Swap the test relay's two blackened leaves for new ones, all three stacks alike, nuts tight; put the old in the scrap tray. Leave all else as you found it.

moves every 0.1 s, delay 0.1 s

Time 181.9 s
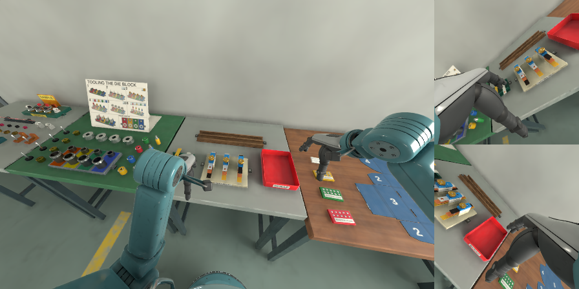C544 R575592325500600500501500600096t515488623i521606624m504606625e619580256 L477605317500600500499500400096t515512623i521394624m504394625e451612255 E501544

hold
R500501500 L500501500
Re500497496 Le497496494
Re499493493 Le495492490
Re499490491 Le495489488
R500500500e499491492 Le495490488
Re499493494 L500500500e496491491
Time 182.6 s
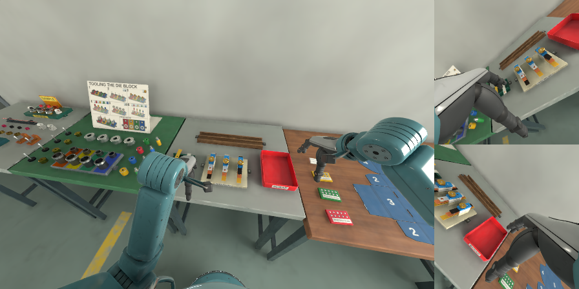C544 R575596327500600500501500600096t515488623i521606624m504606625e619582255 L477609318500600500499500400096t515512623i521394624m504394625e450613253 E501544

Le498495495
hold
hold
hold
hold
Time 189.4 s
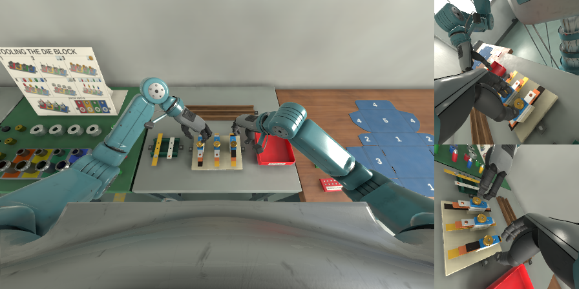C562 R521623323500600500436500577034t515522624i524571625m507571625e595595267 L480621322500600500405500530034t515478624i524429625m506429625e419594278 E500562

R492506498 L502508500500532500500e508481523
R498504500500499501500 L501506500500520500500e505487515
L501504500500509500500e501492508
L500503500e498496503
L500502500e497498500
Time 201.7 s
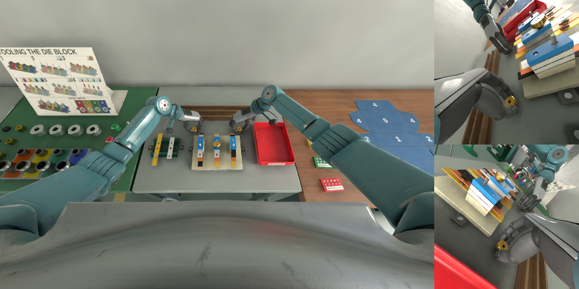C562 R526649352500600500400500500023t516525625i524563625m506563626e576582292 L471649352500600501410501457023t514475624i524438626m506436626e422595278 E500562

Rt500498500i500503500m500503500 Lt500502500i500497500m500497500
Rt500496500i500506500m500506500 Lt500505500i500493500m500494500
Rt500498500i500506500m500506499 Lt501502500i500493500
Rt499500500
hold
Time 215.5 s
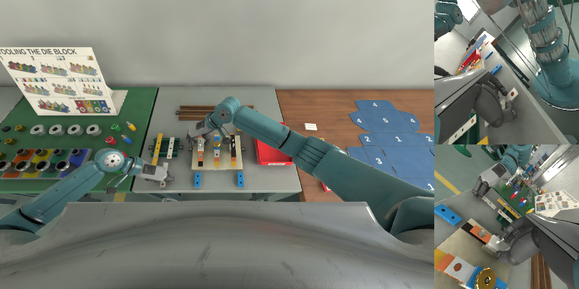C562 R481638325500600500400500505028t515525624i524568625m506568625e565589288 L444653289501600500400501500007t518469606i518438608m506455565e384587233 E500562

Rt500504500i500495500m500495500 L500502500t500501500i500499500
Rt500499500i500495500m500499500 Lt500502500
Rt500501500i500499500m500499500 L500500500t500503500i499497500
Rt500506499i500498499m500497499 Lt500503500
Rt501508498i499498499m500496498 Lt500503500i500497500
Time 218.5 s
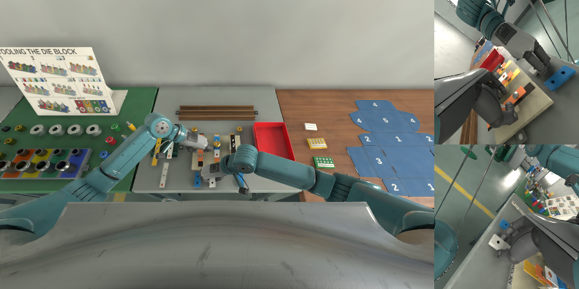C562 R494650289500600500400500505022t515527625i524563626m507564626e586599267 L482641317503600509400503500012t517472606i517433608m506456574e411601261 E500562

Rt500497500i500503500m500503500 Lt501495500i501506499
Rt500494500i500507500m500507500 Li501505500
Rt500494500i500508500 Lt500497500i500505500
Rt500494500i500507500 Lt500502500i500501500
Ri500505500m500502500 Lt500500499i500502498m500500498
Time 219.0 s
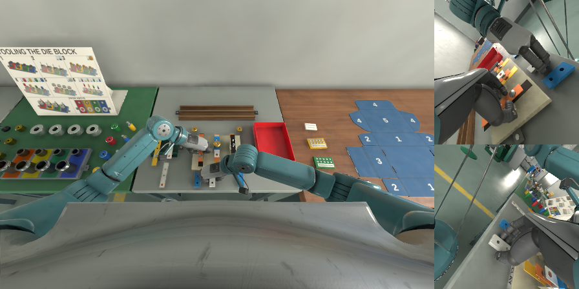C562 R494650289500600500400500505032t515522624i524570625m507570625e586599267 L482643317503600509400503500006t518469607i518438608m506456574e411601261 E500562

Li500503498m500500497
Rt500501500i500501500 Lt500497499m500500497
Rt500505500i500498500m500498500 Li500503499m500500497
Rt500509499i500496499m500496499 Lt500497499m500500497
Li501504499m500500497
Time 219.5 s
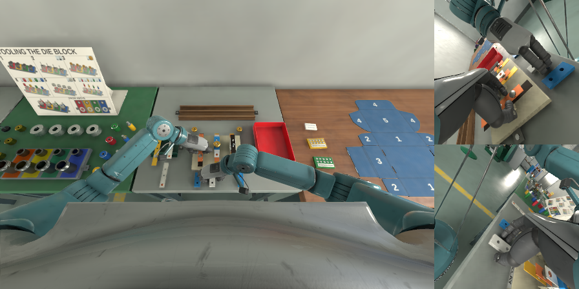C562 R494650289500600500400500505037t515520624i524573625m507571625e586599267 L482643317503600509400503500006t518469606i518438608m506456571e411601261 E500562

Ri500497500 Lm500500497
Rt500496501i500500501m500502501 L500498500
Rt500494501i500501501m500503501 L500495500m500500497
Rt500495501 L500487500
L500479500
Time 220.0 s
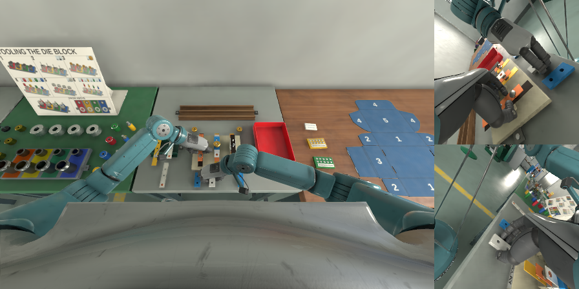C562 R494650289500600500400500505030t515525624i524570625m507570625e586599267 L482642317503600509400503500006t518469606i518439608m506456566e411601261 E500562

Rt500498500 L500479500
Ri500502500 L500488500
hold
hold
R500500500 L500497500
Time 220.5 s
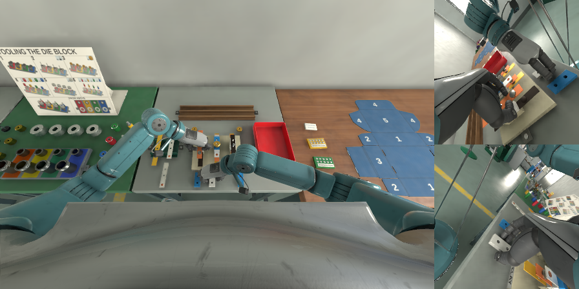C562 R494650289500600500400500505034t515522624i524571625m507571625e586599267 L482635317503600509400503500006t518469606i518438608m506456565e410600263 E500562

L500494500
L500489500
Rt500501500i500499500 L499486499
L493487493499500500500
L486491484498500501500
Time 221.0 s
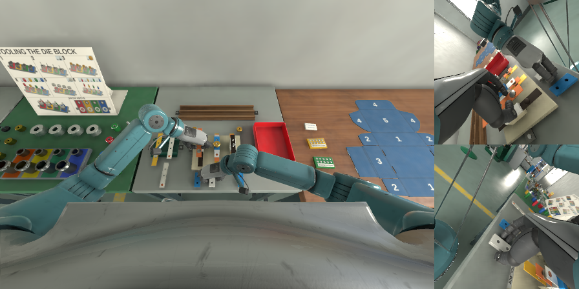C562 R494650289500600500400500505034t515522624i524571625m507571625e586599267 L481630316503600509400503500006t518469606i518438608m506456565e409599264 E500562

L476495472497500501500
R500499500 L467499463496500501500
R500492500 L464504460496500501500
R500483500m500499500 L467510462496500502500
R500471500 L475522471496500502500
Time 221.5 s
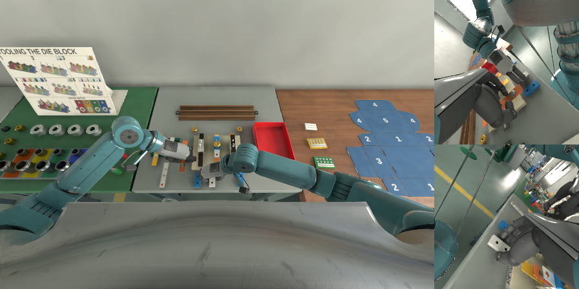C562 R494646289500600500400500505033t515523624i524571625m507571625e586599268 L464630297501600503400501499006t518469606i518438608m506456565e392593247 E500562

R499462502 L484534482e493498475
R496460511 L492541492
R493464521 L498540497
R487476536m500501500 L500532500
R483488548 L500522500
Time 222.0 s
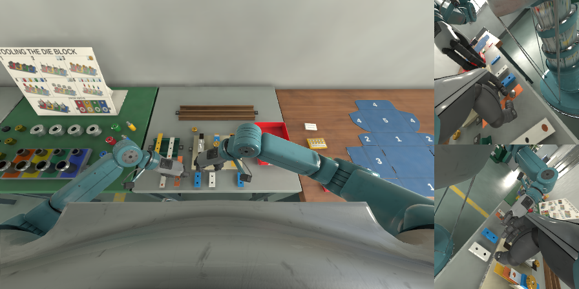C562 R492629296500600501400500505033t515523624i524571625m507570625e584595275 L460648291500600500400500499006t518469606i518438608m506456565e391594239 E500562

R481495554 L500513501
R481499554 L500508500t500498499m500499500
R484502545500500500500 L500504500t500499500i500501500m500499500
R489507532 Lt500501500i500499500m500501500
R494519517 Lt500502500i500498500m500501500
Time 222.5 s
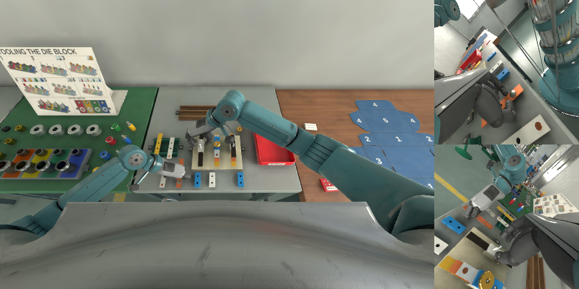C562 R482628322500600499400500504033t515523624i524571625m507571625e569588289 L460654292500600500400500499007t518469607i518438608m506456565e393595239 E500562

R498530507 Lt500503500i500497500
R500529501 Lt500503500i500497500
R500522500t500502500i500497500m500497500 Lt499503500i499496500m500500502
R500514500t500505500i500495500m500495500 Lm500500506
R500508500i500495500m500495500 Li499498499m500500506
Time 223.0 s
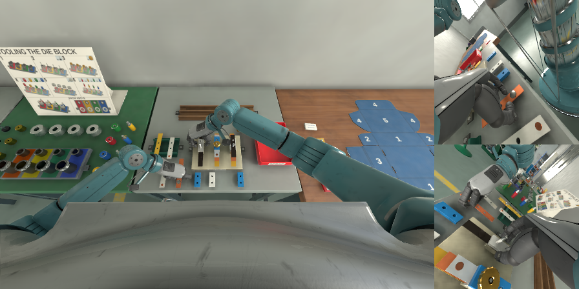C562 R481640325500600500400500504031t515524624i524569625m507569625e565590288 L460654292500600500400500499012t517473606i518434608m506457566e393595239 E500562

Rt500504500i500495500m500495500 Li500500499m500500506
Rt500504500i500495500m500495500 Lm500500504
Rt500501500i500495500m500494500
Ri500499500m500499500
R500499500t500505499i500498499m499498498 L500499500
R501494500t501508498m499497498 L500491500
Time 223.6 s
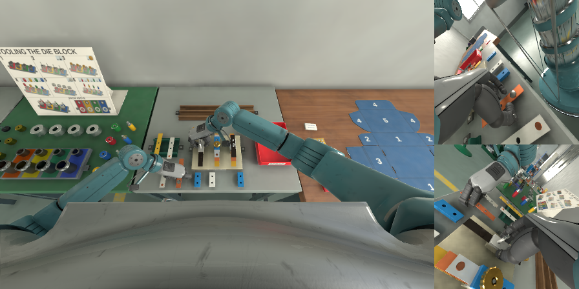C562 R481642325500600500400500504022t515527625i524563626m507564626e564590287 L460654292500600500400500499013t517473607i517433608m506457574e393595239 E500562

R501487500t501508498i499496499m500495498 L500481501t500499500
R500481500 L496473506499500500500
R500478500 L489472513498500499500
R500476500 L477481527496500498500
R501476499 L466493539494501498500
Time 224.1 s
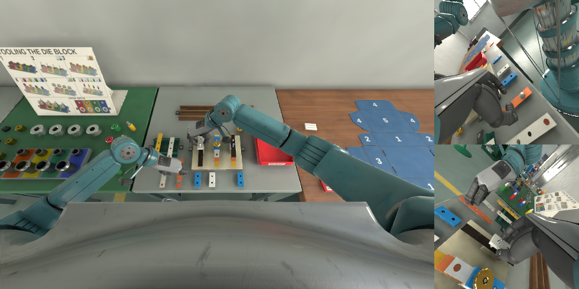C562 R481634325500600500400500504020t515528624i524563626m507564625e566589289 L457643294500600499400500499013t517473607i518433608m506457574e390592242 E500562

R505480494 L459499548494501497500
R510486487 L458500550494500497500
R520493474 L462500545495500498500
R529498463 L469501536496500498500
R534500456 L481505522
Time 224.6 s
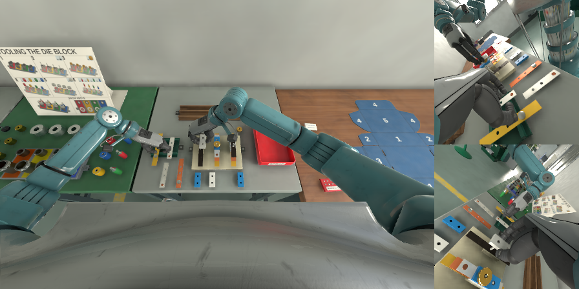C562 R486625319500600500400500505020t516528624i524563626m507563625e573588288 L438641317506599489400506500013t517473607i518433608m506457574e391588259 E500562

R536501454 L491508510499500500500
R535504454
R532509457 L499503500
R525522467
R517534479
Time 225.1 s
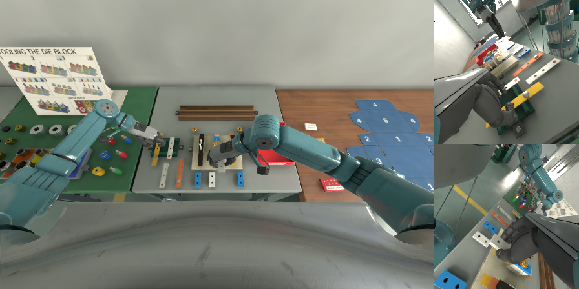C562 R505627295500600501400500505020t516528624i524563626m507563625e595591273 L432644324508599486400508500013t517473607i518433608m506457574e394588265 E500562

R508540489
R502540497 L500500500
R500533500
R500523500
R500513500
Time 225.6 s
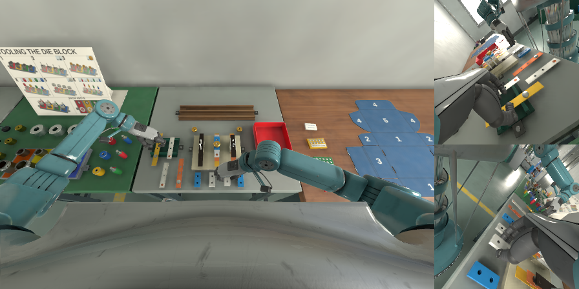C562 R509646289500600500400500504020t516528624i524563626m507563625e599594263 L432644324507599486400507500013t517473607i518433608m506457574e394588265 E500562

R500507500t500505499i500497499m499497499
R500504500t500502500i500499500m500499500
Rt500499500i500501500m500501500
Rt500499500i500502500m500501500
Rt500498500i500502500m500502500
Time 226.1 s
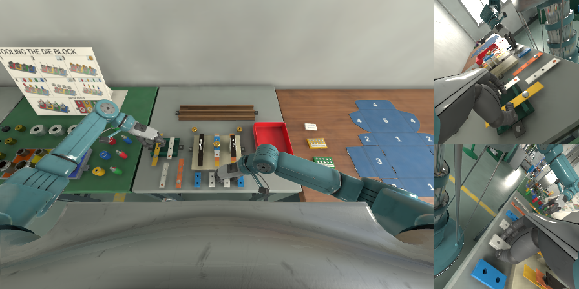C562 R509650289500600500400500504022t515527625i524563626m507564626e598595262 L432644324507599486400507500013t517473607i518433608m506457574e394588265 E500562

Rt500498500i500503500m500503500
R500499500t500495500i500507500m500507500
R500494500t500497500i500506500
R500486500t500499500m500503500
R500476500
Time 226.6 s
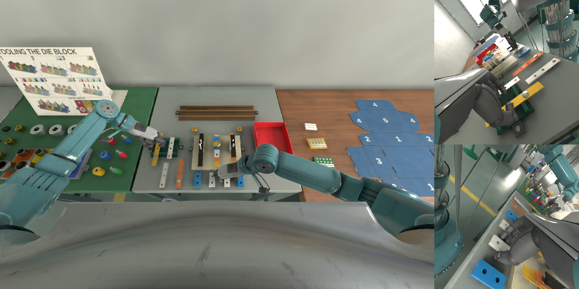C562 R509649289500600500400500504033t515523625i524570626m507570626e598595262 L432644324507599486400507500013t517473607i518433608m506457574e394588265 E500562

R500469500
R500473501
R500481500
R500491500
hold
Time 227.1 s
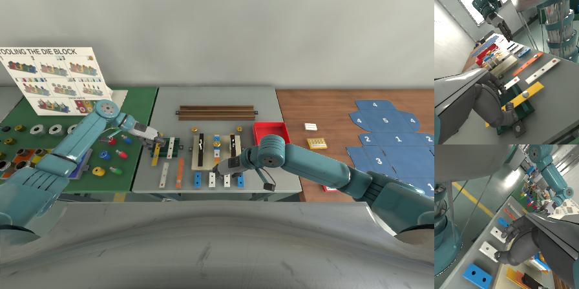C562 R509636289500600500400500505033t515523624i524571626m507571626e600592265 L432644324507599486400507500013t517473607i518433608m506457574e394588265 E500562

hold
hold
Rt500499500i500502500
Rt500492502i499510502m499491495
Rt500479501i496522501m498478478
Rt500471499i494526499m499474459
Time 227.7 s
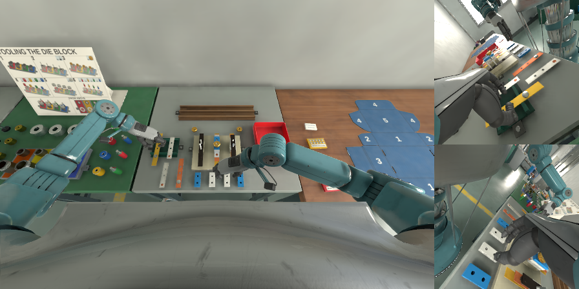C562 R509635290500600500400500504038t515518626i523578627m506565622e600592266 L432644324507599486400507500013t517473607i518433608m506457574e394588265 E500562

Rt500473497i493524496m501483460
hold
Rm500500488
Rm500501494
hold
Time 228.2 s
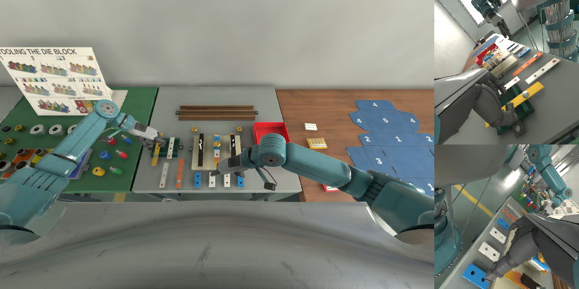C562 R509636289500600500400500504071t515488623i516605624m506543577e600592266 L432644324507599486400507500013t517473607i518433608m506457574e394588265 E500562

hold
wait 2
R500492500t500502501i499492502
R499483500t500507501i499486502
R497478503t500511501i500483497
R493478506t500513501i500488494
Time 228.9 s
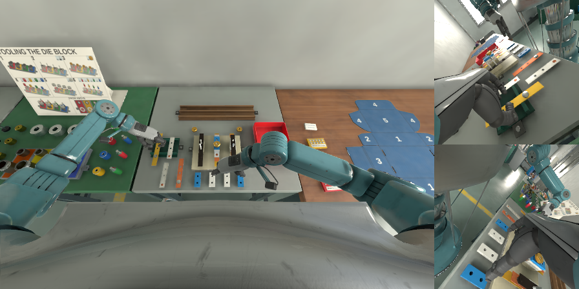C562 R509631290500600500400500505063t515491624i515595626m506544574e600591268 L432644324507599486400507500013t517473607i518433608m506457574e394588265 E500562

R491486509501499500500t500510501i500490487
R490495510i501489486
R490500510t500501497i501490489
R489500510501500500500t500505493i501490495
R490500510t500509486i501491498
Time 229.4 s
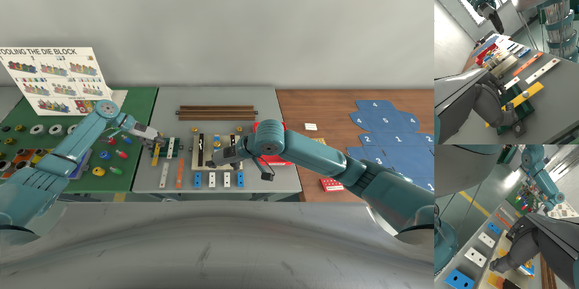C562 R504626294500600501400500504042t515503625i516576609m506544574e595591273 L432644324507599486400507500013t517473607i518433608m506457574e394588265 E500562

R490500510501499500500t501511484i501495500
R490500510501499500500t501510488i501495500
R489500510502499500500t501510494
R489500510t501509498i500498500
R490500510t501505499
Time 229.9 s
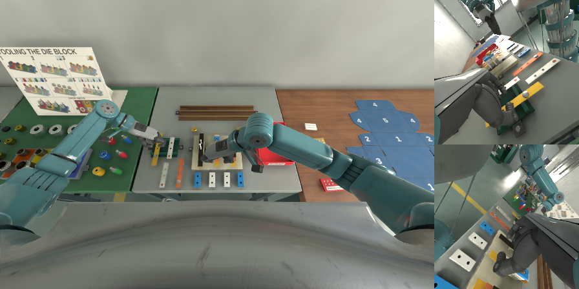C562 R499626299500600503400500502022t516519607i518567608m506544574e589591277 L432644324507599486400507500013t517473607i518433608m506457574e394588265 E500562

R490500510501500500500t500500499i500497499m500500498
R490500510t500500499i500499500m500499500
R489500510501499500500t500503500i500501500m500500501
R489500510i500501500m500500501
R489500510501499500500t500501500
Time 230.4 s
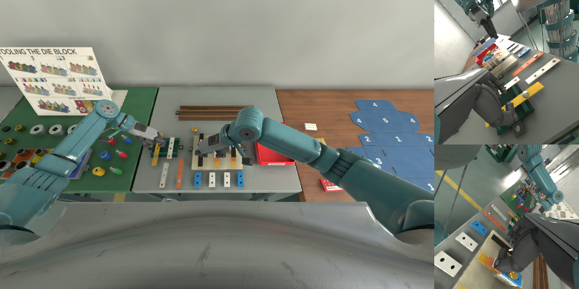C562 R493626305501600505400501501016t517524606i518566608m506543574e583591281 L432644324507599486400507500013t517473607i518433608m506457574e394588265 E500562

R490500510502500500500t500501499i500497499m500500499
R490500511t500502500i499500500m501500500
R490500510501499501500t500502500i500499500
R490500510i500501500m500500501
R490500510501500500500
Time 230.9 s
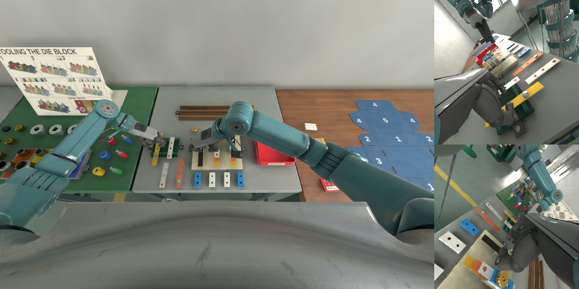C562 R487626311500600506400500500013t517527606i517566608m507543574e577591284 L432644324507599486400507500013t517473607i518433608m506457574e394588265 E500562

R489500510502500500500i500501500
R490503510
R492514508501499500500
R495525505
R498533502
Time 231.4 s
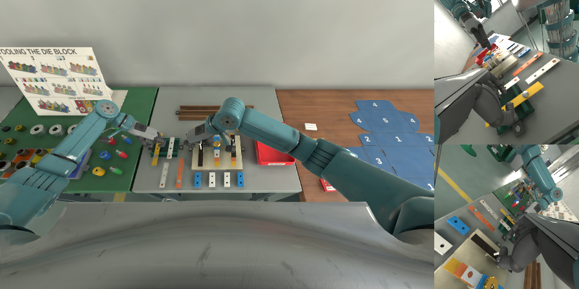C562 R482629316500600508400500499012t517528606i518566607m506543574e571590287 L432644324507599486400507500013t517473607i518433608m506457574e394588265 E500562

R500536500
R500531500
R500522500
R500513500
R500508499
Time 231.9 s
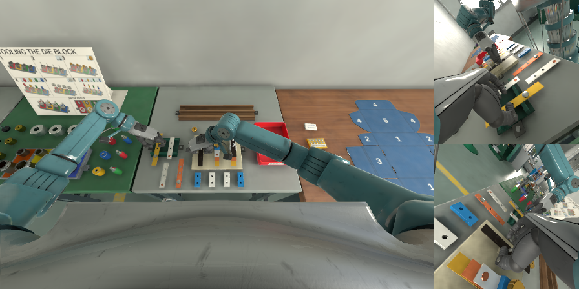C562 R482645317500600509400500499012t517528606i518566607m506543574e569594283 L432644324507599486400507500013t517473607i518433608m506457574e394588265 E500562

hold
R500501500
Rt501502500i500498500
Rt501505500i501495500
Ri500495500
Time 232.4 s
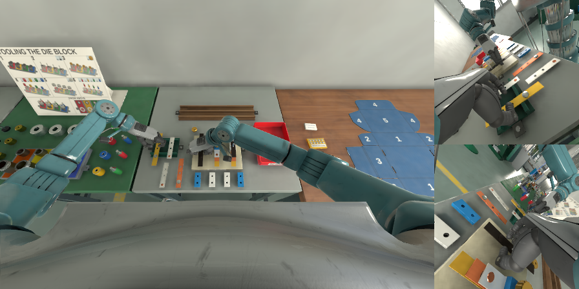C562 R481647316500600509400500499011t517529606i518565608m506543574e568594282 L432644324507599486400507500013t517473607i518433608m506457574e394588265 E500562

Ri500495500
Rt500498500i500499500
Rt500500499i501498499m500500498
Rt500501498i501497498m500500497
Rt500503499m500500497
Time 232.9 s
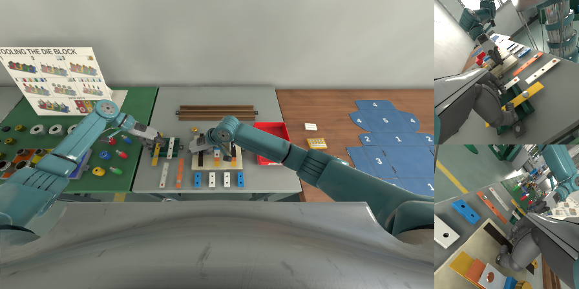C562 R481647316500600509400500499007t518530606i518562608m506543573e568594282 L432644324507599486400507500013t517473607i518433608m506457574e394588265 E500562

Rt500503499i500497499m500500497
Rm500500497
Ri500496499m500500497
Rm500500497 L500501500
R500498500 L500505500
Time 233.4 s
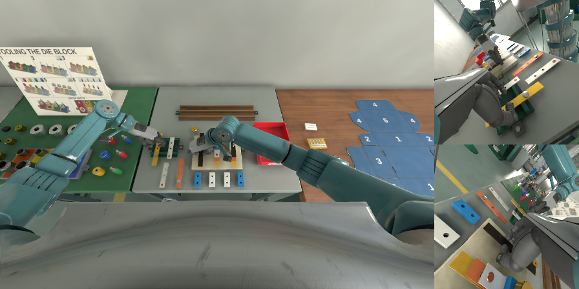C562 R481647316500600509400500499006t518532606i518562608m506544569e568594282 L432644324507599486400507500013t517473607i518433608m506457574e394588265 E500562

R500495500m500500497 L500510500
R500488501 L500513500
R500483501 L500513500
R500479500i501496498m500501499 L500509500
R500477500 L500505500t501498500i500503500
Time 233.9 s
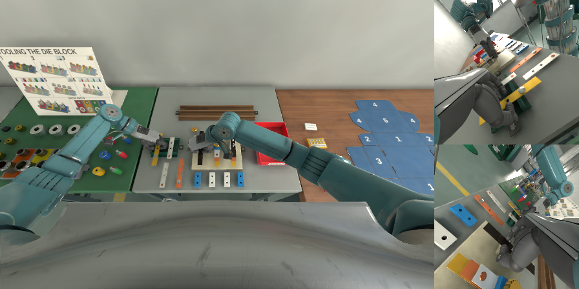C562 R482641317500600509400500499006t518532606i518562608m506544565e569593283 L432649324507599486400507500013t517473607i518433608m506457574e396589266 E500562

R500476500 Lt500495500i500505500
R501477500
R508481501 Lt500497500i500505500
R520486502 Lt500501500i500501500
R538493504499500500500 Lt500501499i500502499m500500499
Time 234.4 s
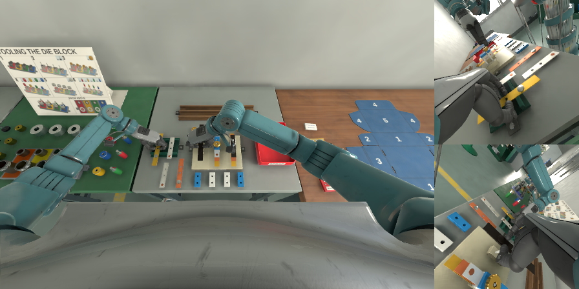C562 R484630317500600509400500499006t518532606i518562608m506544565e572590286 L432650324507599486400507500007t517469607i518438608m506457574e396589266 E500562

R552498506 Lt501499498i501503498m500500497
R561500508498500500500
R564500508 Lt501496499i501503499m500500497
R565500508 L500498500m500500497
R565500508499500499500 L500494500i500504499m500500497
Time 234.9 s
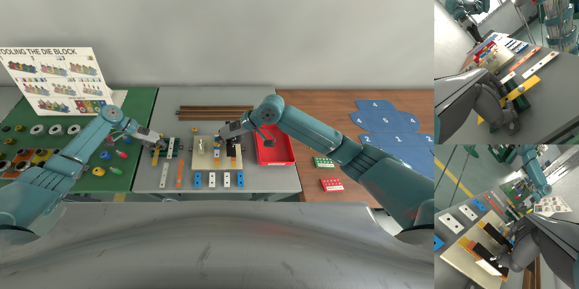C562 R518628321500600507400500499006t518532606i518562608m506544565e599584278 L432650324507599486400507500006t518469606i519439608m506457570e396589266 E500562

R565500508498500500500 L500489500t500497499m500500497
R565500507498500500500 L500484500m500500497
R565500507 L500478500
R564500508499500499500 L501474500
R556502507 L506472500499500500500m500499498
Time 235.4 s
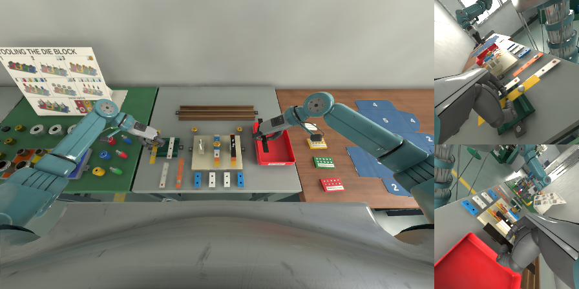C562 R553628325500600505400500499007t518532606i518562608m506544565e616574268 L432640324507599487400507500006t518469607i518439608m506457566e393587265 E500562

R544505505499500500500 L514472500
R526517503499500500500 L529477500
R512530502 L544484498499500500500
R503540501 L554492498
R500543500 L559498498499500499500
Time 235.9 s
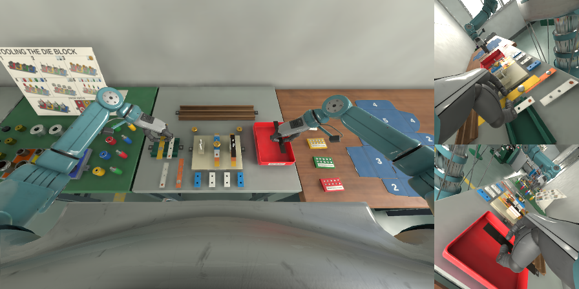C562 R566638327499600503400499499007t518532606i518562608m506544565e618574265 L447630323506599485400506500006t518469607i518439608m506456564e394587267 E500562

R500536499 L561500498499500499500
R500525500 L559500497
R500515500 L551499497499500500500
R499508500t500502499i500497498 L540500498
R500504500t500501500i500499500 L524503499
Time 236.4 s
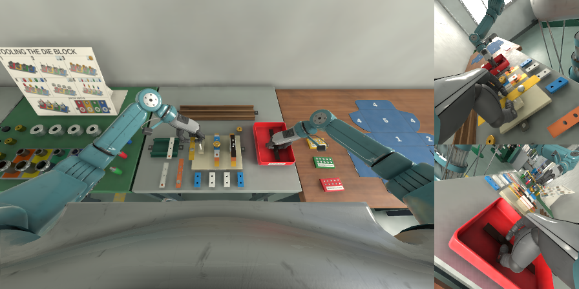C562 R566653327500600503400500499007t518532606i518562608m506544565e612581266 L477630322506598483400506499006t518469607i518439608m506456564e410593274 E500562

R500502500t500499500i500501500 L511506500
Rt500498500 L503505500
Rt500497501i500502500 L501503499500500499500
Rt500497500i500503500
Rt500497500i500504500m500499504 L499501500
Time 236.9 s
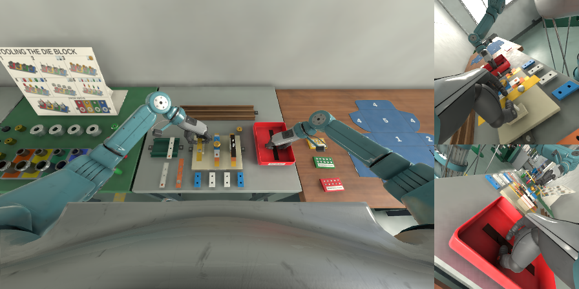C562 R566653327500600503400500499010t518529607i518564608m506544565e612582266 L482632322507598483400507499006t518469607i518439608m506456564e414594275 E500562

Ri499503500m500500506
Rm500499507 L500500500
Rt499500500m500500505
Rm500500504 L501502500499501502500
L500506500497502503500
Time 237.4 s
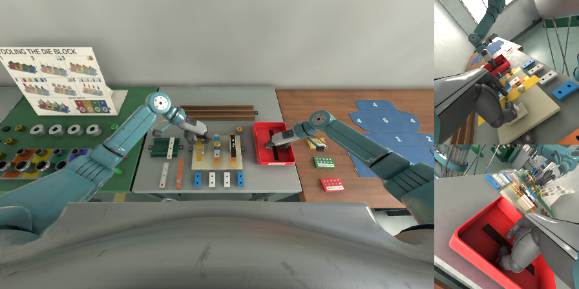C562 R566653327500600503400500499013t517527607i517567608m506543572e612582266 L482632322507598483400507499006t518469607i518439608m506456564e414594275 E500562

L500509500
L500511500
L500512500
L500510500
L500506500
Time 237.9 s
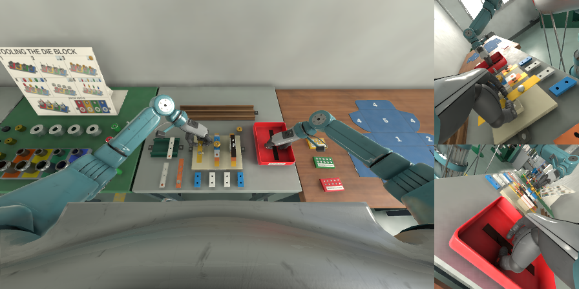C562 R566653327500600503400500499013t517527607i517567608m506544574e612582266 L482638322505598480400505501006t518469607i518439608m506456564e416594276 E500562

hold
hold
hold
R500492500 L500506500502501501500
R500482500 L500513500503501501500
R500469500 L500516499504500500500
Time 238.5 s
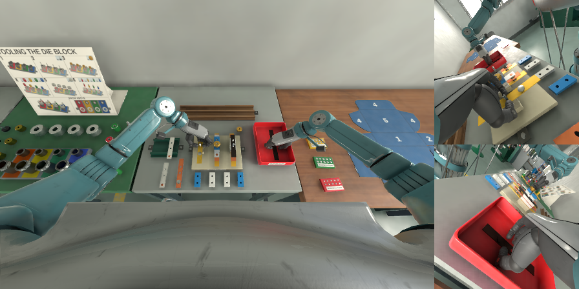C562 R566652327500600503400500499013t517527607i517567608m506544574e612581266 L482640321504598481400504502006t518469607i518439608m506456564e416595276 E500562

R499460500e514481500 L500515499504500499500t499498499
R498459500 L499510500t500499500i500501500
R495465499 L500504500t500501500i500499500
R483477497 Lt500502500i500498500
R469489494501500501500 Lt500503500
